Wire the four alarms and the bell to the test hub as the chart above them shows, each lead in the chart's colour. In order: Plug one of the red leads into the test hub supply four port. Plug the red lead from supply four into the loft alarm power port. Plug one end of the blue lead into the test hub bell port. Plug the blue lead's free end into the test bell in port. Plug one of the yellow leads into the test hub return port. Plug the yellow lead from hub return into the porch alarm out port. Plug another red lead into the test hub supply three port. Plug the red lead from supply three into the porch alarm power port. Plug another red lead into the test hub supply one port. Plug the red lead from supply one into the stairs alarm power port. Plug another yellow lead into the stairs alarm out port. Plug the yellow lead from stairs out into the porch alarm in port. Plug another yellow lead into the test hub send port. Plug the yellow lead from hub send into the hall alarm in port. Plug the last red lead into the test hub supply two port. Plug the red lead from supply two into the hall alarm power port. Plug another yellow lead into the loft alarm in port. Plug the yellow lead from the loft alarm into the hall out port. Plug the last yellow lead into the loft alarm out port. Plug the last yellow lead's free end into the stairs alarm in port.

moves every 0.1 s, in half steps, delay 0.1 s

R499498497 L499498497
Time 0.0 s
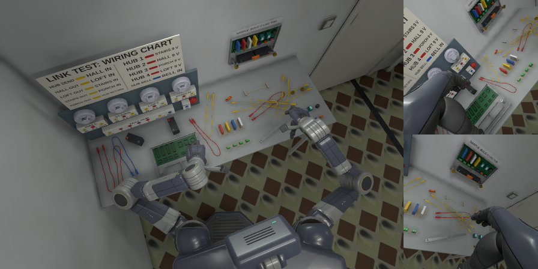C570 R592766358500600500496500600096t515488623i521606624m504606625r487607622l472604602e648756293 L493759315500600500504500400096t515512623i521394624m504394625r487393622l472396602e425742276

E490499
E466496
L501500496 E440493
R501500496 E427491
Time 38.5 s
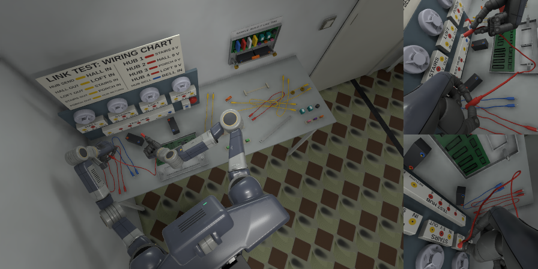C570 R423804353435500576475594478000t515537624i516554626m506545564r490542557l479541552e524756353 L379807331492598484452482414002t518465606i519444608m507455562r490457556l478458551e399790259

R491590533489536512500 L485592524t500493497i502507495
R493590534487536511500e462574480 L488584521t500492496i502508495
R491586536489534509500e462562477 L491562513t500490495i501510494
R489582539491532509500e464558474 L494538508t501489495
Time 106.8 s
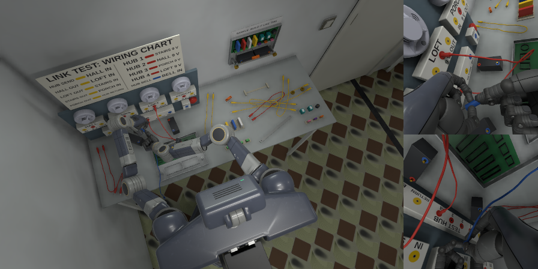C570 R416824369438503579481596481000t514537624i516554626m507544565r490541558l478540553e517760342 L409825374496598483452483414000t518465606i521445608m507455563r490457555l478458551e417790291

Rm500501498r500501499l500501499
hold
hold
Rr500501499
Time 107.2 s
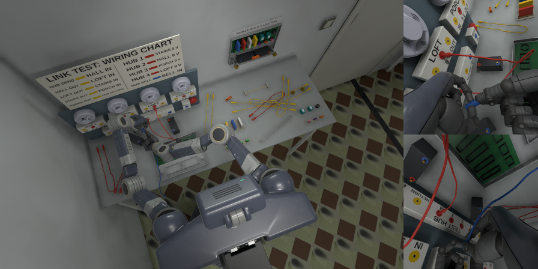C570 R416824369438503579481596481000t514537624i516554626m507545563r490542557l478541552e517760342 L409825374496598483452483414000t518465606i521445608m507455563r490457555l478458551e417790291

hold
hold
hold
hold
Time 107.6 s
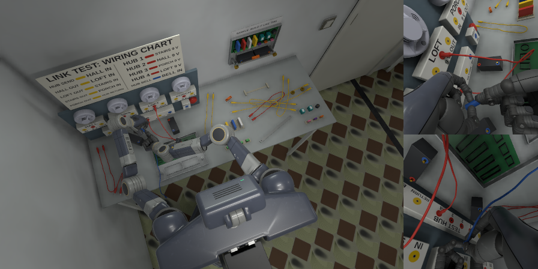C570 R416824369439503579481596481000t514537624i516554626m507545563r490542557l478541552e517760342 L409825374496598483452483414000t518465606i521445608m507455563r490457555l478458551e417790291

hold
hold
hold
hold
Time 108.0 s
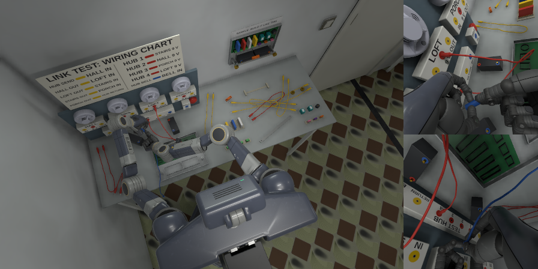C570 R416824369439503579481596481000t514537624i516554626m507545563r490542557l478541552e517760342 L409825374496598483452483414000t518465606i521445608m507455563r490457555l478458551e417790291

Lt502488494
hold
hold
hold
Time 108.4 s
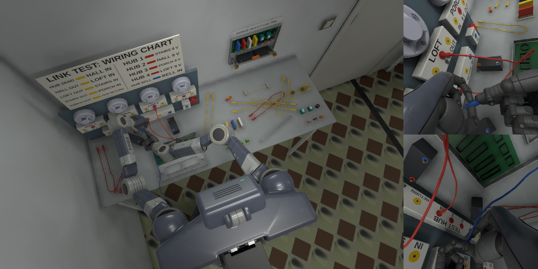C570 R416824369439503579481596481000t514537624i516554626m507545563r490542557l478541552e517760342 L409825374496598483452483414000t518465606i521445608m507455563r490457555l478458551e417790291

hold
hold
hold
hold
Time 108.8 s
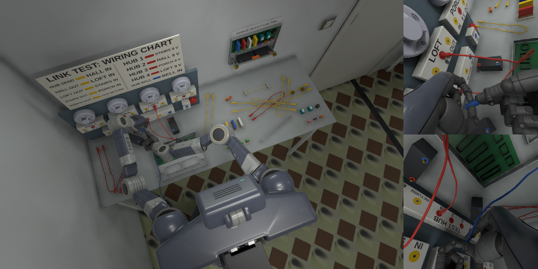C570 R416824369439503579481596481000t514537624i516554626m507545563r490542557l478541552e517760342 L409825374496598483452483414000t519465606i521445608m507455563r490457555l478458551e417790291

hold
hold
hold
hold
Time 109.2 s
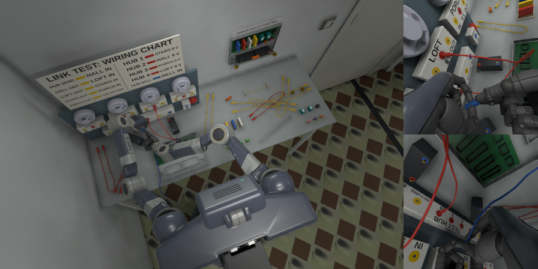C570 R416824369439503579481596481000t514537624i516554626m507545563r490542557l478541552e517760342 L409825374496598483452483414000t519465606i521445608m507455563r490457555l478458551e417790291

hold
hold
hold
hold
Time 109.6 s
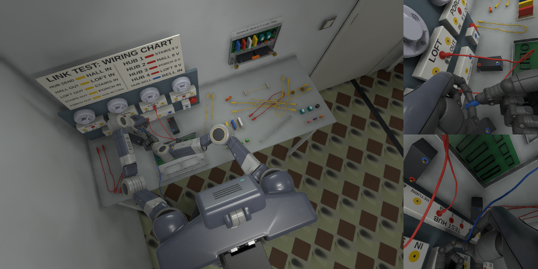C570 R416824369439503579481596481000t514537624i516554626m507545563r490542557l478541552e517760342 L409825374496598483452483414000t519465606i521445608m507455563r490457555l478458551e417790291

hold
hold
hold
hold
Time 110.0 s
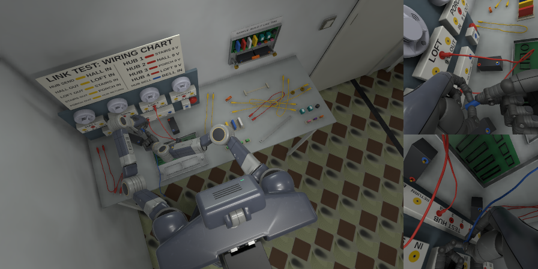C570 R416824369439503579481596481000t514537624i516554626m507545563r490542557l478541552e517760342 L409825374496598483452483414000t519465606i521445608m507455563r490457555l478458551e417790291

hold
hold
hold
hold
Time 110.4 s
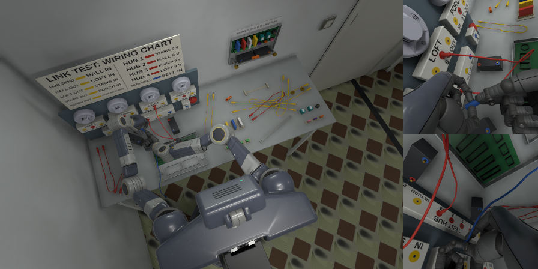C570 R416824369439503579481596481000t514537624i516554626m507545563r490542557l478541552e517760342 L409825374496598483452483414000t519465606i521445608m507455563r490457555l478458551e417790291

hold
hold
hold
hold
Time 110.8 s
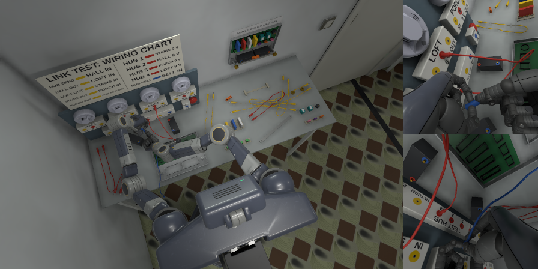C570 R416824369439503579481596481000t514537624i516554626m507545563r490542557l478541552e517760342 L409825374496598483452483414000t519465606i521445608m507455563r490457555l478458551e417790291

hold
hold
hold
Lt503488494
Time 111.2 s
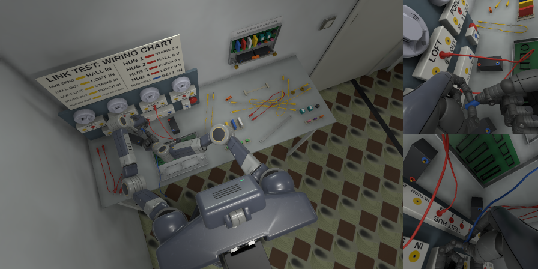C570 R416824369439503579481596481000t514537624i516554626m507545563r490542557l478541552e517760342 L409825374496598483452483414000t519465606i521445608m507455563r490457555l478458551e417790291

hold
hold
hold
hold
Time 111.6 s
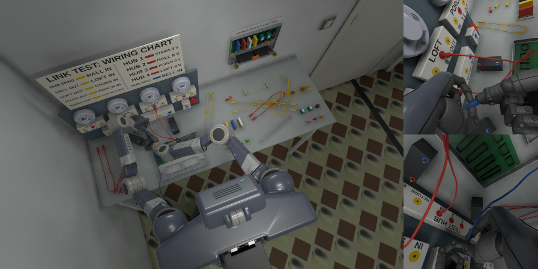C570 R416824369439503579481596481000t514537624i516554626m507545563r490542557l478541552e517760342 L409825374496598483452483414001t519465606i521445608m507455563r490457555l478458551e417790291

hold
hold
hold
hold
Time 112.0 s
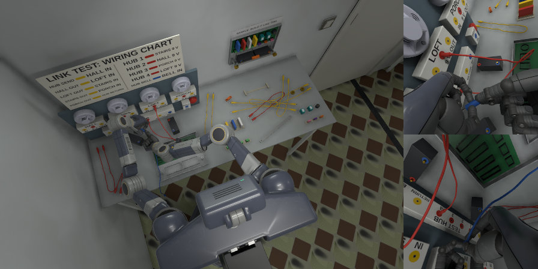C570 R416824369439503579481596481000t515537624i516554626m507545563r490542557l478541552e517760342 L409825374496598483452483414001t519465606i521445608m507455563r490457555l478458551e417790291

hold
hold
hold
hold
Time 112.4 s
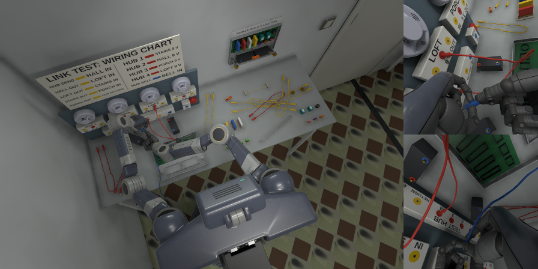C570 R416824369439503579481596481000t515537624i516554626m507545563r490542557l478541552e517760342 L409825374496598483452483414001t519465606i521445608m507455563r490457555l478458551e417790291

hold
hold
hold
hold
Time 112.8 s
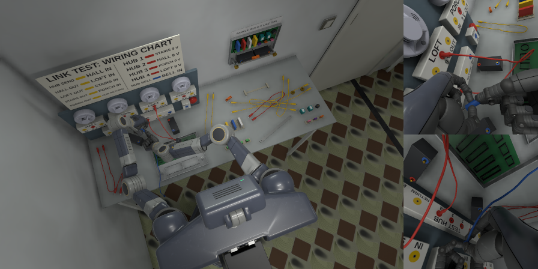C570 R416824369439503579481596481000t515537624i516554626m507545563r490542557l478541552e517760342 L409825374496598483452483414001t519465606i521445608m507455563r490457555l478458551e417790291

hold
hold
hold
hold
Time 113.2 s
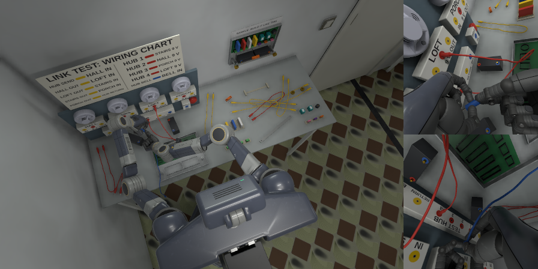C570 R416824369439503579481596481000t515537624i516554626m507545563r490542557l478541552e517760342 L409825374496598483452483414001t519465606i521445608m507455563r490457555l478458551e417790291

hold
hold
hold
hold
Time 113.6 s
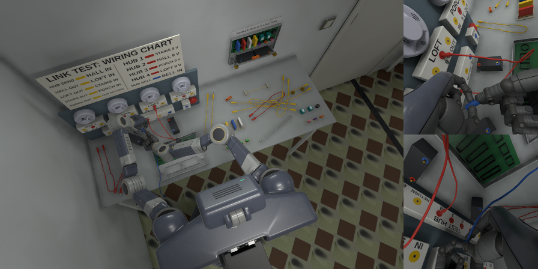C570 R416824369439503579481596481000t515537624i516554626m507545563r490542557l478541552e517760342 L409825374496598483452483414001t519465606i521445608m507455563r490457555l478458551e417790291

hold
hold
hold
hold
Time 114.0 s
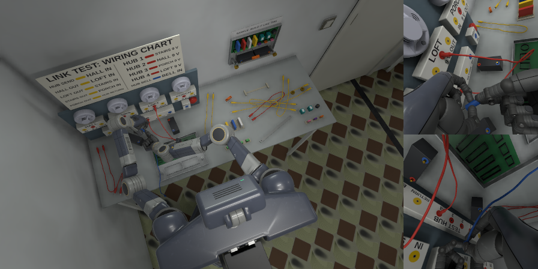C570 R416824369439503579481596481000t515537624i516554626m507545563r490542557l478541552e517760342 L409825374496598483452483414001t519465606i521445608m507455563r490457555l478458551e417790291

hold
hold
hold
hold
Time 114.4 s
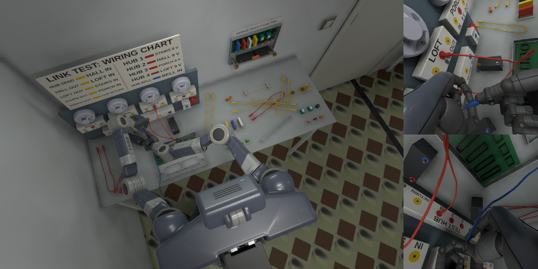C570 R416824369439503579481596481000t515537624i516554626m507545563r490542557l478541552e517760342 L409825374496598483452483414000t519465606i521445608m507455563r490457555l478458551e417790291

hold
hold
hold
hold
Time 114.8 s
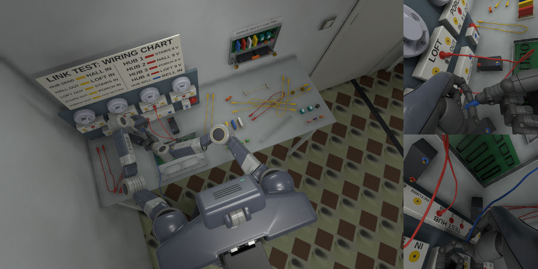C570 R416824369439503579481596481000t515537624i516554626m507545563r490542557l478541552e517760342 L409825374496598483452483414001t519465606i521445608m507455563r490457555l478458551e417790291

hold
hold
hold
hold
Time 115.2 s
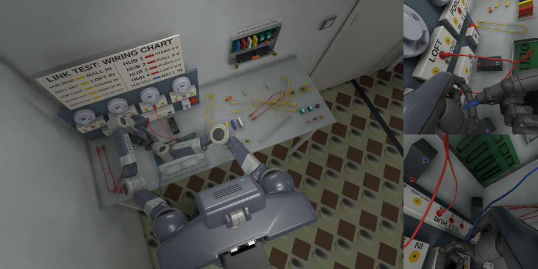C570 R416824369439503579481596481000t515537624i516554626m507545563r490542557l478541552e517760342 L409825374496598483452483414001t519465606i521445608m507455563r490457555l478458551e417790291

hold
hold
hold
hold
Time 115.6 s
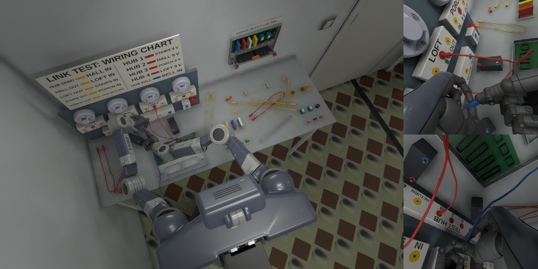C570 R416824369439503579481596481000t515537624i516554626m507545563r490542557l478541552e517760342 L409825374496598483452483414001t519465606i521445608m507455563r490457555l478458551e417790291

L503498497
Lt504487494i501513491
hold
hold
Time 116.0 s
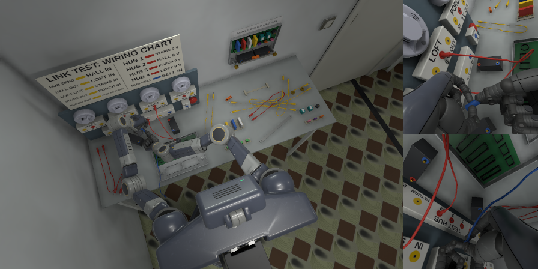C570 R416824370439503579481596482000t515537624i516554626m507545563r490542557l478541552e517760342 L409825374496598483452483414001t520466606i519445608m507455563r490457555l478458551e417790291

Lt502487493i502511493
hold
hold
Li500513490
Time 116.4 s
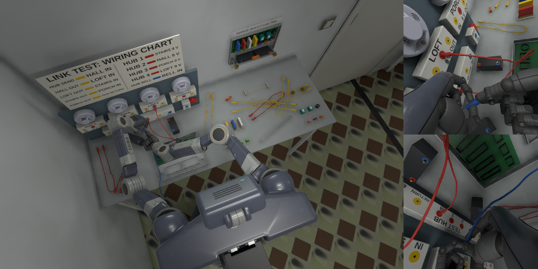C570 R416824369439503579481596481000t515537624i516554626m507545563r490542557l478541552e517760342 L409825374496598483452483414001t521465606i522444609m507455563r490457555l478458551e417790291

hold
hold
Li502512492
hold
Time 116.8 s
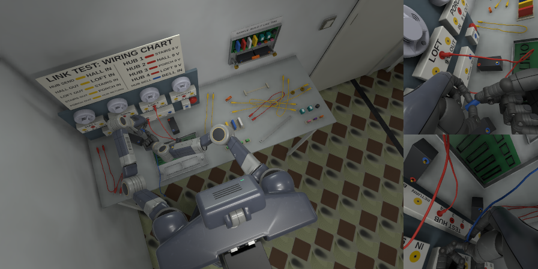C570 R416824370439503579481596482000t515537624i516554626m507545563r490542557l478541552e517760342 L409825374496598483452483414000t520465606i519445608m507455563r490457555l478458551e417790291

hold
hold
hold
hold
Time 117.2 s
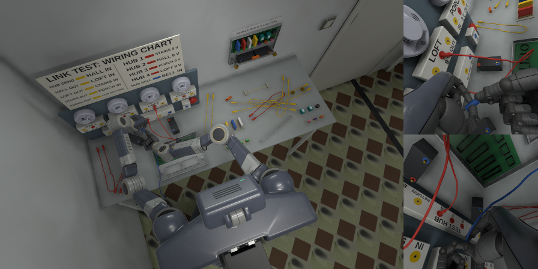C570 R416824370439503579481596482000t515537624i516554626m507545563r490542557l478541552e517760342 L409825374496598483452483414000t521465606i519445608m507455563r490457555l478458551e417790291

hold
hold
hold
hold
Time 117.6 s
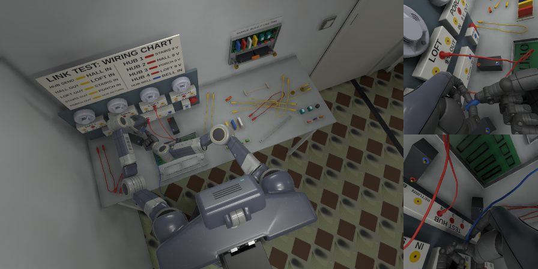C570 R416824370439503579481596482000t515537624i516554626m507545563r490542557l478541552e517760342 L409825374496598483452483414000t521465606i519445608m507455563r490457555l478458551e417790291

Lt500488493i502511493
hold
hold
Lt501488494i500513492
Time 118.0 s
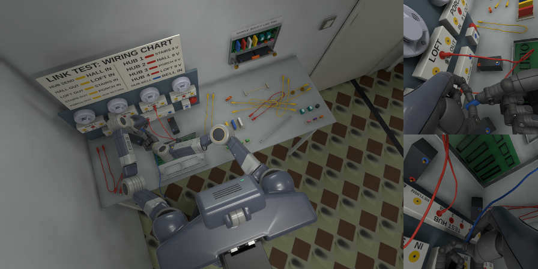C570 R416824369438503579481596481000t515537624i516554626m507545563r490542557l478541552e517760342 L409825374496598483452483414000t520465606i522444608m507455563r490457555l478458551e417790291

hold
hold
hold
hold
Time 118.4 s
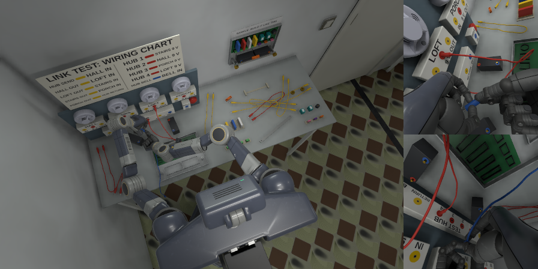C570 R416824370439503579481596481000t515537624i516554626m507545563r490542557l478541552e517760342 L409825374496598483452483414000t520465606i519445608m507455563r490457555l478458551e417790291

hold
hold
hold
hold
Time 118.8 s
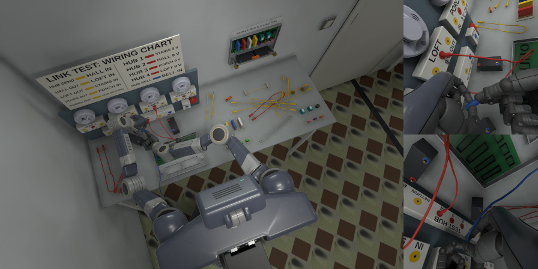C570 R416824370439503579481596481000t515537624i516554626m507545563r490542557l478541552e517760342 L409825374496598483452483414000t520465606i519445608m507455563r490457555l478458551e417790291

hold
hold
Lt500492496i501508496
Lt500498499i500502499
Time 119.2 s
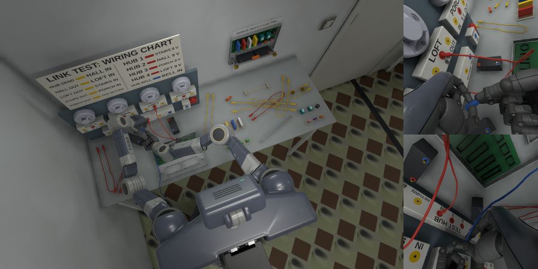C570 R416824370439503579481596481000t515537624i516554626m507545563r490542557l478541552e517760342 L409825374496598483452483414000t520465606i519445608m507455563r490457555l478458551e417790291

Lt500501500i500499500
Lt500502500i500497500
Lt500504501i500496500
Lt500506500i499493500m500500501r500500501l500500501
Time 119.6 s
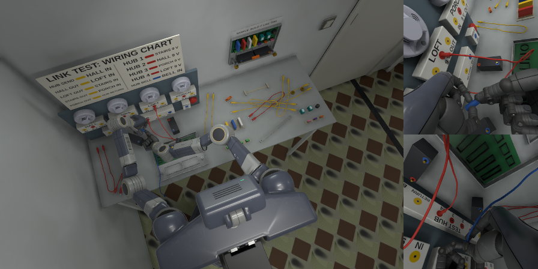C570 R416824370439503579481596482000t515537624i516554626m507545563r490542557l478541552e517760342 L409825374496598483452483414004t519468607i519442608m507455563r490457555l478458551e417790291

Lt499509500i499490500m500501505r500501504l500502504
Lt499504500m500500506r500503505l501503504
Lt498501500i499496500m500500506r500502506l500501503
Lm500500506r500501503l501502503
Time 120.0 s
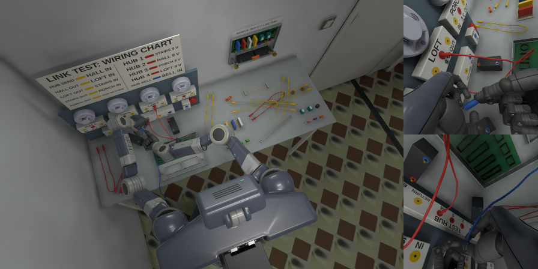C570 R416824370439503579481596482000t515537624i516554626m507545563r490542557l478541552e517760342 L409825374496598483452483414016t518474607i518433608m507455569r490460561l478460555e417790291

Lr500500502l501501503
L498494499m500501503r500500502l501501503
L490484503r500500502
L482470508m499501501r500500502l500500502
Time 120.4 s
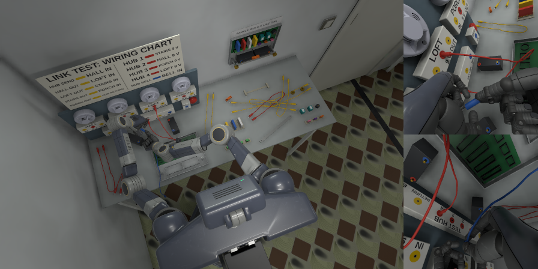C570 R416824370439503579481596482000t515537624i516554626m507545563r490542557l478541552e517760342 L409825374496598483452483414015t517474607i517433608m507456573r490460563l479461558e417790291

L474462505500498500500r500500502
L469464492500492500500
L467474470500486500500r500500501e479492477
L465494441501478503500
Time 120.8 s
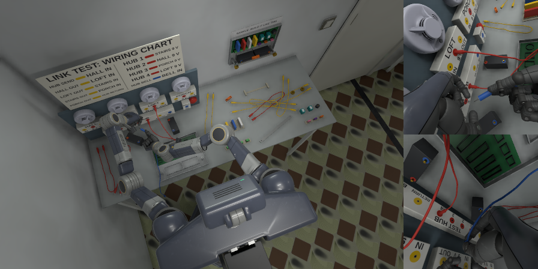C570 R416824370439503579481596481000t515537624i516554626m507545563r490542557l478541552e517760342 L401817373498598483457483411014t517474607i517433608m506457574r490460566l479461559e413784291

L463512419501472503500
L462522408499470502500
L462524408497468501500
L466524410499468502500
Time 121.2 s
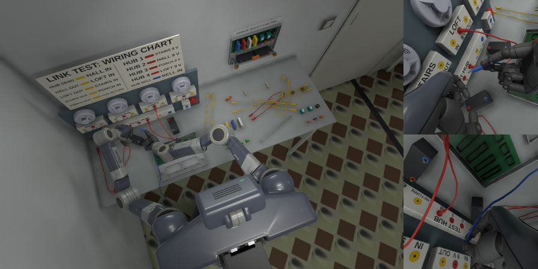C570 R415824370439503579481596482000t515537624i516554626m507545563r490542557l478541552e517760342 L392822354500598482479483404014t517474607i517433608m506457574r490460566l479461559e411797273

L476524412499468502500
L499526414497466501500
L523528417497462501500
L547530422499460502500
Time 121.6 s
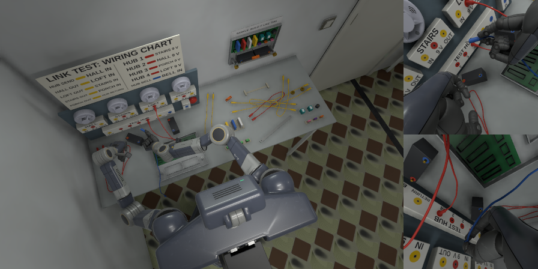C570 R416824370439503579481596482000t515537624i516554626m507545563r490542557l478541552e517760342 L391828335504598483506483402014t517474607i517433608m506457574r490460566l479461559e417810258

L562532427499460504500e573562444
L564530433497462503500
L558526439497468501500
L542518456497476501500
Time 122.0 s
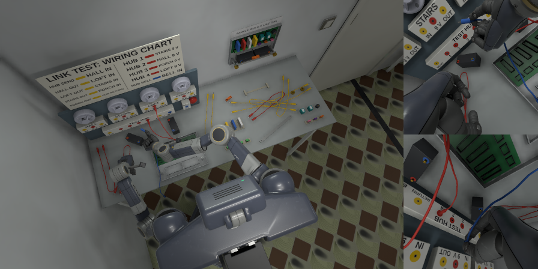C570 R416824370439503579481596482000t515537624i516554626m507545563r490542557l478541552e517760342 L403834320507599484534483407014t517474607i517433608m506457574r490460566l479461559e435823247

L527510474498486499500
L513506488498494499500
hold
hold
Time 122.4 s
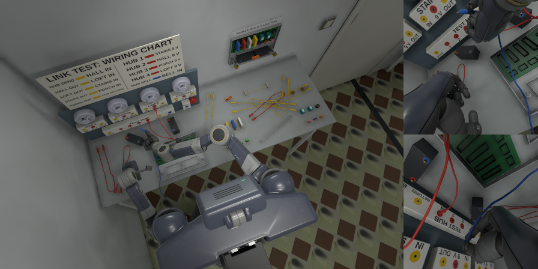C570 R416824370439503579481596482000t515537624i516554626m507545563r490542557l478541552e517760342 L406836317508598484540482410014t517474607i517433608m506457574r490460566l479461559e441825246

hold
hold
hold
B500501500
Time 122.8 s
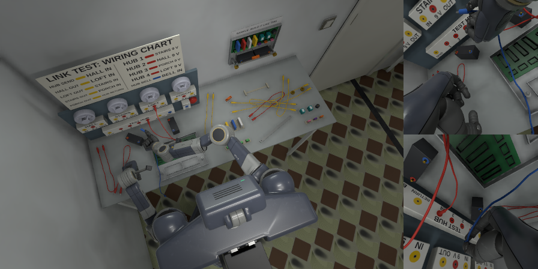C570 R416824370439503579481596482000t515537624i516554626m507545563r490542557l478541552e517760342 L407836317508598484540482410014t517474607i517433608m506457574r490460566l479461559e441825246

B500508506
B500521516
B499534525
B499542530
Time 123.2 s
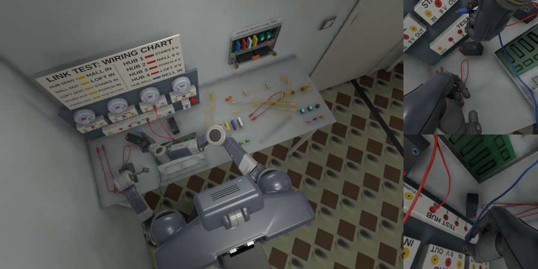C570 R405824363435503576481596480000t515537624i516554626m507545563r490542557l478541552e505760339 L398835309508598484544482412014t517474607i517433608m506457574r490460566l479461559e433825239

B499542530
B499536526
B499524518
hold
